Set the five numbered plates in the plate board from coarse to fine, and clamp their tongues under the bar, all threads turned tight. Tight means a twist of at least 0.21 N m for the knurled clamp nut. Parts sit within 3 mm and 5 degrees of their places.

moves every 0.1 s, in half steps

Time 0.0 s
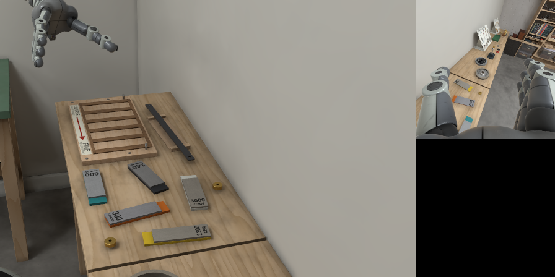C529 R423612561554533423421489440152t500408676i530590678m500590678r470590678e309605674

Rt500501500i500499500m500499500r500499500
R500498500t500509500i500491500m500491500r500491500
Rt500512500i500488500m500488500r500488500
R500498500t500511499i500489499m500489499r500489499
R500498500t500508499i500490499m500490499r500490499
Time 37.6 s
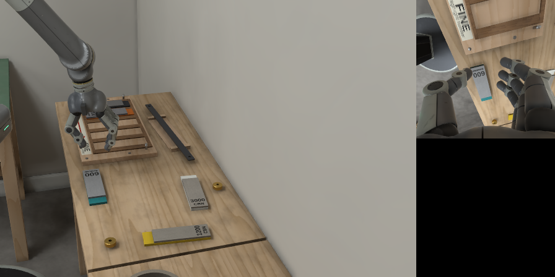C529 R420704610510599503599490508057t500458676i530539678m500539678r470539678e344564598

R510518385490462518500
R509530401495470513500
R506538423496478507500
R505538454497486503500
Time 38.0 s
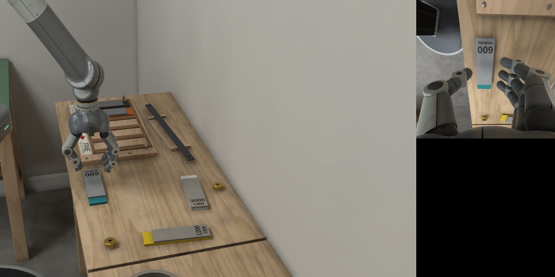C529 R421711590501600501596499530057t500458676i530539678m500539678r470539678e355567595

R503534480
R502522492
hold
R498500500
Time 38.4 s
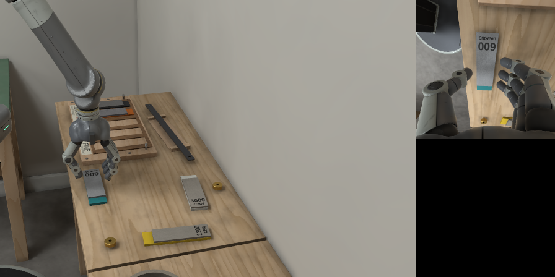C529 R422715588501600501595499530057t500458676i530539678m500539678r470539678e360568595

hold
hold
R502510500
R502520500
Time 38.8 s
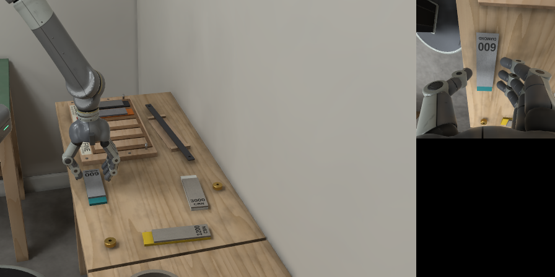C529 R422716588501600501595499530057t500458676i530539678m500539678r470539678e361569595

R500528502
R500532502
R500530500
R500524500
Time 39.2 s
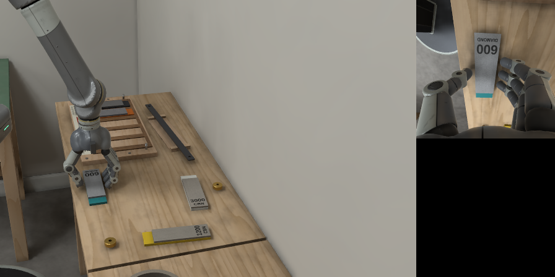C529 R422723588501600501595499530057t500458676i530539678m500539678r470539678e367571596

R500518500
R498512500
R500506500
hold
hold
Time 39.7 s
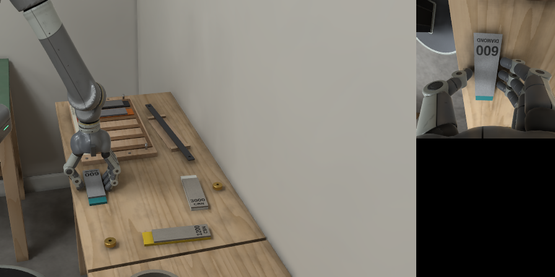C529 R422725589501600500595499530057t500458675i530539678m500539678r470539678e369572596

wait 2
Rt500505500i500495500m500496500r500495500
hold
Rm500496500
Rt500505500i500495500m500496500r500495500
Ri500501500m500496500
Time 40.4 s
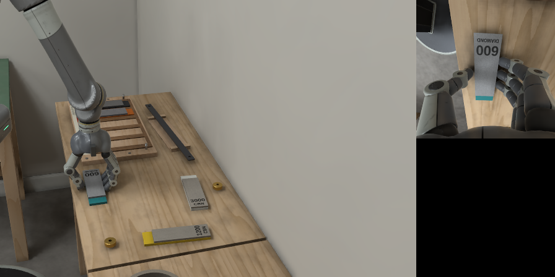C529 R422724589500600500595499530050t500461676i530534678m500534678r470535678e369572596

Rt500505500i500501500m500501500r500495500
Rr500495500
Rt500505500r500501500
Ri500498500m500498500r500498500
Rt500515496i500492498m500491498r500492498
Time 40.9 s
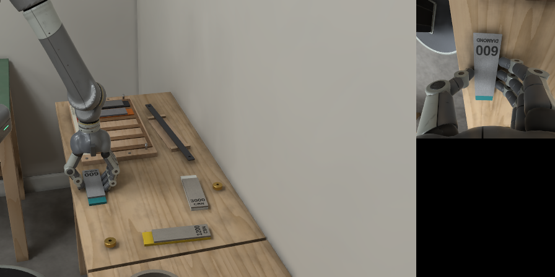C529 R422724588500600500595499530048t500463676i530535678m500535678r470534678e369572596

Rt500525492i500486497m500486497r500485496
Rt500528490i500485496m500485496r500483495
R500494500t500528491m500485497r500483496
R501478502i500486497
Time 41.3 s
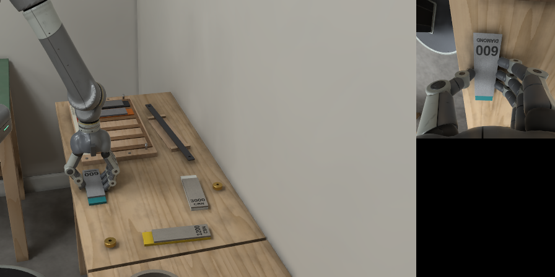C529 R422724589500600500595499530044t500465675i530533677m500533677r470533677e368572596

R500454508499494498500
R499434520499486496500
R498426545499476494500
R498430571500464490500
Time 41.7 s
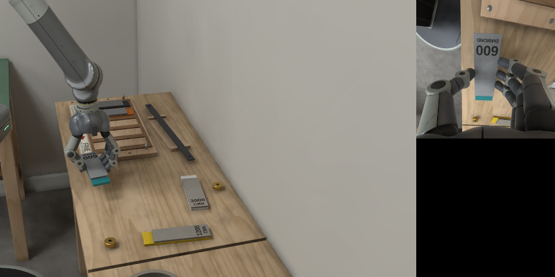C529 R422710596505600500590495544044t500466675i530533678m500533678r470533678e356567596

R497444594500456484500
R494464605501450480500
R495480610501446478500
R495490610501444478500
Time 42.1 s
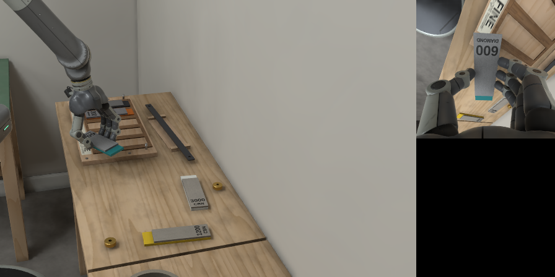C529 R421703620520598505564483575044t500466675i530533678m500533678r470532678e343563597

R497494610501442480500
R496496612500442482500
R498498613496442489500
R498498613491442496500
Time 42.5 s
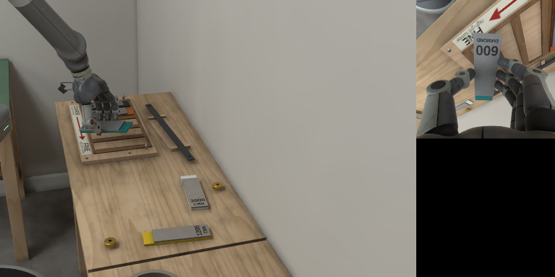C529 R420703645526596513523481595044t500465675i530533678m500533678r470532678e343564601

R500502615485444503500
R499504617479446510500e555524562
R500510615476452515500e563534574
R501518611477458517500e570546580
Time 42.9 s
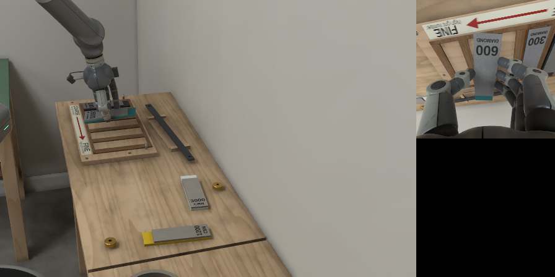C529 R420705670513599504484498599044t500466675i530533678m500533678r470532678e355569614

R501528593482468516500
R501536568488478509500
R501538541495486503500
R500530518
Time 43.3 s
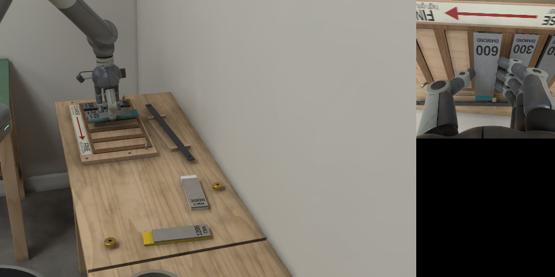C529 R420713684506600497469505595044t500466675i530533678m500533678r470533678e367579628

R499518504
R498506500
hold
hold
hold
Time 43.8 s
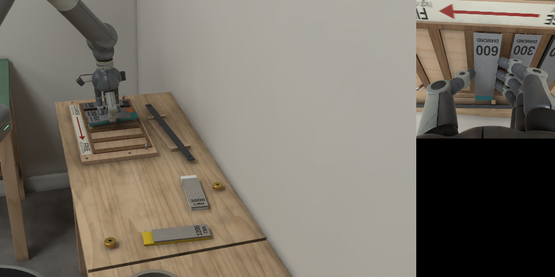C529 R420715684507600498469504595044t500466675i530533678m500533678r470533678e368580629

R500496500500498500500
hold
hold
R500498498
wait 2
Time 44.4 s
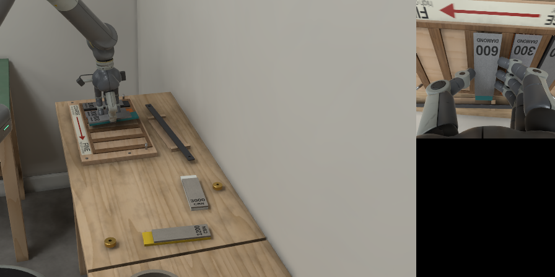C529 R420715684507600498469504595044t500466675i530533678m500533678r470533678e368580629

hold
R500496498
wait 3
R500504500
R500510500
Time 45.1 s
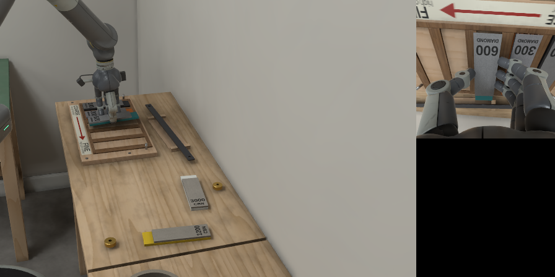C529 R420715684507600498469504595044t500466675i530533678m500533678r470533678e368580629

R500510500
R498506500
R496504499
hold
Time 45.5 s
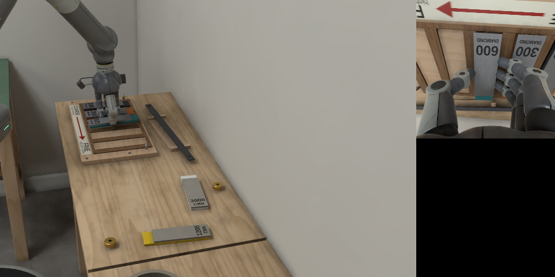C529 R420718684507600498469504595044t500466675i530533678m500533678r470533678e369581630

R496500501
R494498501
R492498500
R494498501
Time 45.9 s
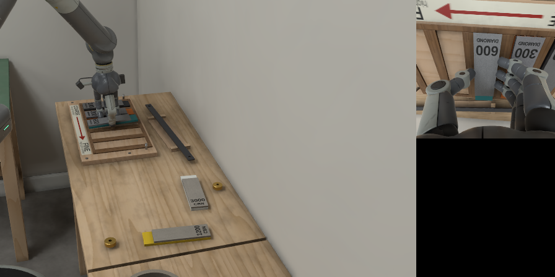C529 R419718684507600498469504595044t500466675i530533678m500533678r470533678e369581630

R494500499503500503500
R496502499505500505500
R499502498505500505500
R499502498503500505500
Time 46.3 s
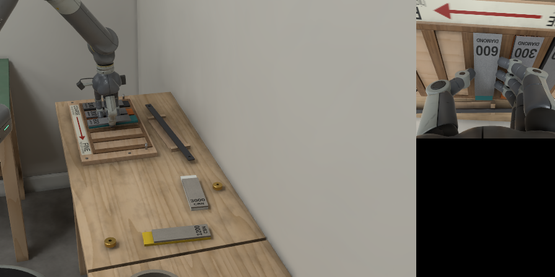C529 R419718684505600500469501595044t500466675i530533678m500533678r470533678e370581628

Rt500527491m500484495
R497500497501500502500
hold
hold
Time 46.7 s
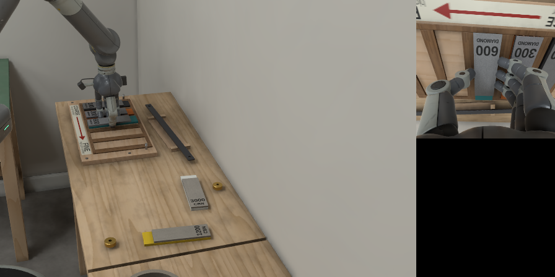C529 R419719684502600501468499595044t500466675i530533678m500533678r470533678e371582628

hold
R498496500
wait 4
R500496500
hold
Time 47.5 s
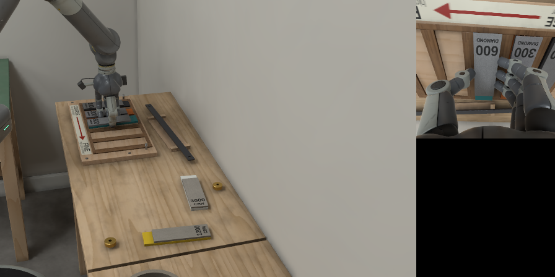C529 R419718684502600501468499595044t500465675i530533678m500532678r470532678e371582628

hold
R500500498t500519494i500490497m500489497r500488497
Rt500506499i500497500m500497500r500496500
Rt500499500i500501500m500501500r500501500
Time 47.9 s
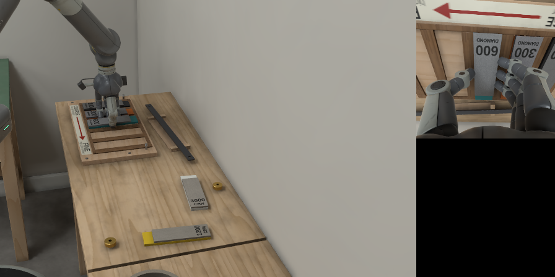C529 R419719684502600502468499595045t500464675i530533678m500533678r470533678e372582628

Rt500498500i500502500m500502500r500502500
R498498500t500497500i500504500m500503500r500503500
Rt500496500i500504500m500504500r500504500
Ri500504500m500504500r500504500
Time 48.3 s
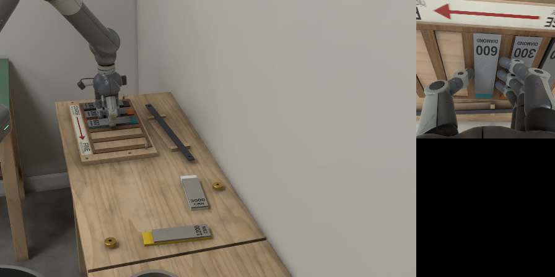C529 R419718684502600502468499595051t500462675i530537678m500536678r470536678e371581628

Rt500497500r500503500
hold
Rm500501500
R500496498
R499482496
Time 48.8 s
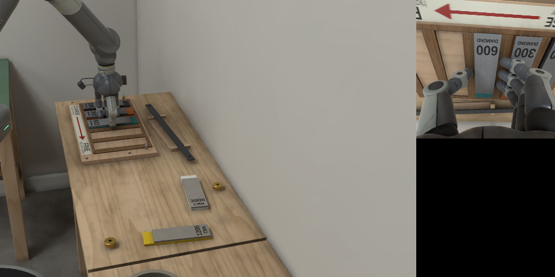C529 R419718684502600501468499595056t500460675i530539678m500539678r470538678e371581627

R501466488
R509450469503502495500
R522444448509502488500
R534452417518500477500
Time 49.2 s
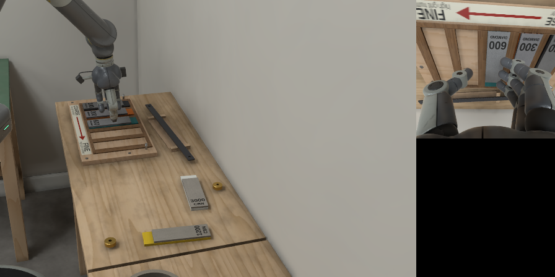C529 R422708677507600505469498595056t500460675i530539678m500539678r470538678e365575619

R541466396522502468500
R542480389521502462500
R542490391518502459500
R544496389509504463500
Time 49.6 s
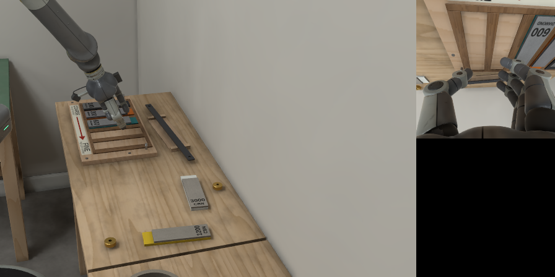C529 R433703651537590521468492595056t500460675i530539678m500539678r470538678e353566604

R547500388501506471500
R549500388494506482500
R551500387488506491500
R551500385487506495500
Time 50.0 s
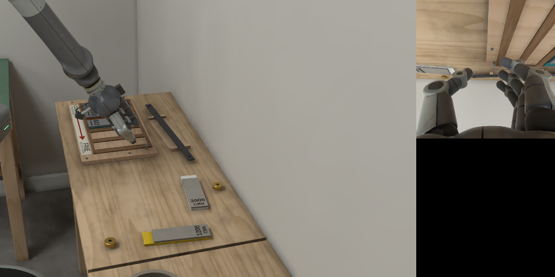C529 R444703626549586514472500596056t500460675i530539678m500539678r470538678e352566599

R553498387487508495500
R553498387486508497500
R551498389486506497500
R551498387489506495500
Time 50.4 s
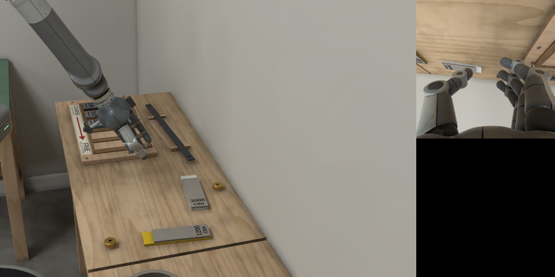C529 R456703601552586504476510597056t500460675i530539678m500539678r470538678e357567593

R549500386489506495500
R551498387488506497500
R550498392488506499500
R542498409492506506500e528516468
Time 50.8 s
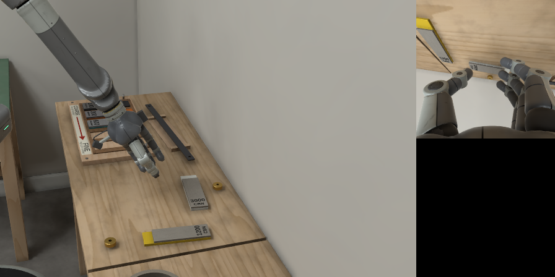C529 R467703576552585495480518596056t500460675i530539678m500539678r470538678e364570584

R532498432497504514500
R528498441498504518500
R531500437497502522500
R537502431501502529500
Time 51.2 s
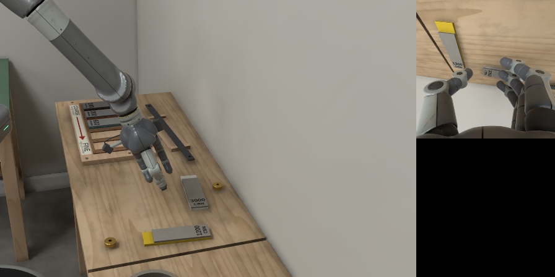C529 R473703562538592493479516597056t500460675i530539678m500539678r470538678e371575575

R540502423504502536500
R539504423506502536500
R535510428507502532500e571566461
R534514432507502530500
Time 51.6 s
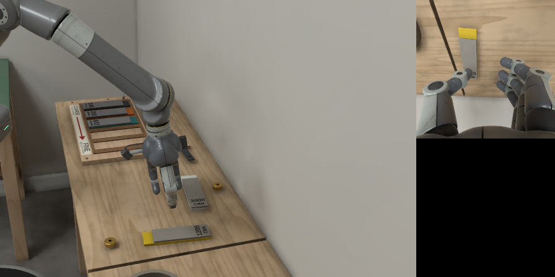C529 R481705545512599498478505597056t500459675i530539678m500539678r470538678e385588564

R533520436506502526500
R528532441504502517500
R521538454502502509500
R512536474
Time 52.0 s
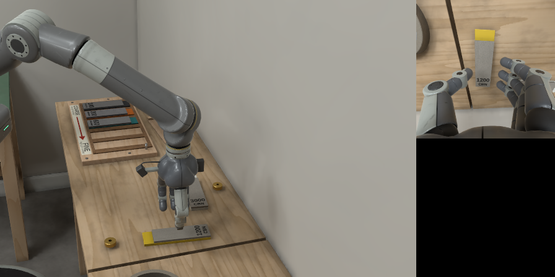C529 R487712534500600501478499598056t500459675i530539678m500539678r470538678e398604557

R504526491500500500500
R500512498
hold
hold
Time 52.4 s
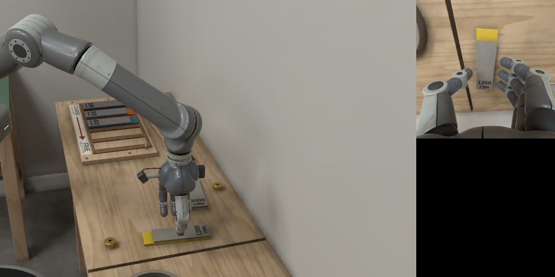C529 R487714533500600501478499598056t500460675i530539678m500539678r470538678e399607556

hold
hold
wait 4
R501508502
R503520503
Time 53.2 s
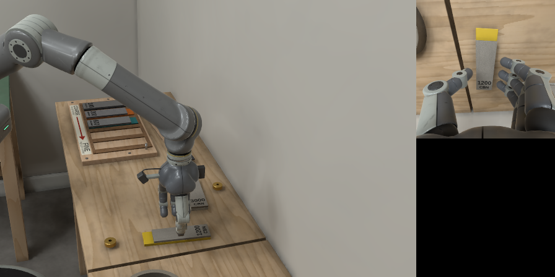C529 R487715533500600501478499598056t500459675i530539678m500539678r470538678e399607556

R504530501
R502534500
R500532500
R500526500
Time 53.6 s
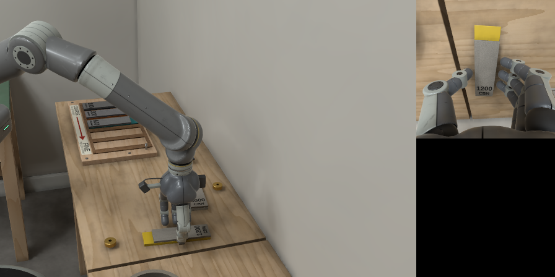C529 R488722534500600501478499598056t500459675i530539678m500539678r470538678e401611555

R500520500
R500514500
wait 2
Rt500499501r500501500
hold
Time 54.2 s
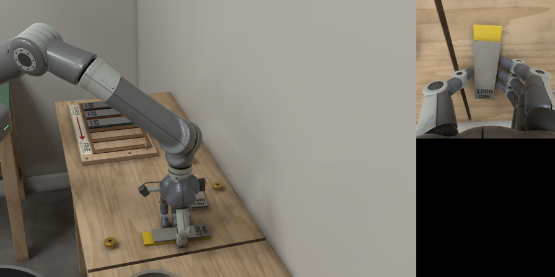C529 R488724534500600501478499598056t500460675i530539678m500539678r470539678e402612555

hold
Rt500504500i500495500m500495500r500495500
Rt500505500
Rm500495500r500495500
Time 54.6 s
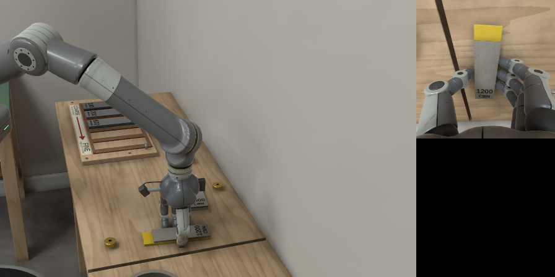C529 R488724533500600501478499598051t500461676i530536678m500536678r470536678e402612555

Rt500505500i500495500m500495500r500495500
Rt500505500i500501500m500499500r500499500
Rt500505500i500501500m500501500
Rt500510498i500495499m500495499r500495499
Rt500520494i500488497m500488497r500488497
Rt500528490i500483496m500482496r500483496
Ri500485496m500484496r500484496
R498494501t500528490i500484496m500483496r500483496
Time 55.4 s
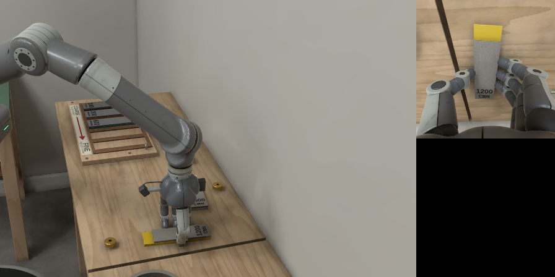C529 R488724533500600501478500598044t500465675i530533678m500533678r470533678e402612555

R497478503
R496452509499508498500r500484496
R491430521497520493500
R481424539497528485500
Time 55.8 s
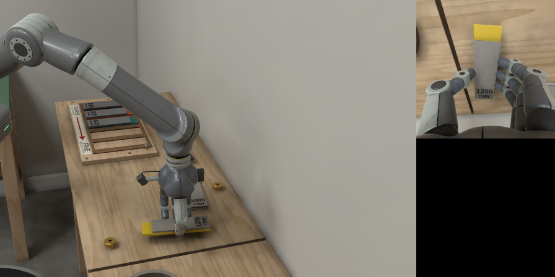C529 R487716536502600500486500599044t500465675i530533678m500533678r470533678e398605558

R471436555497534477500
R464448568498538473500
R458462576501542469500
R456474582504546466500
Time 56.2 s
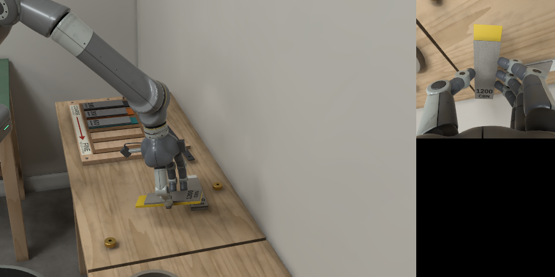C529 R481706548520598496511502599044t500465675i530533678m500533678r470533678e382584569

R456484584510548465500
R457490587517550469500
R458496585525552479500
R458498585530552486500
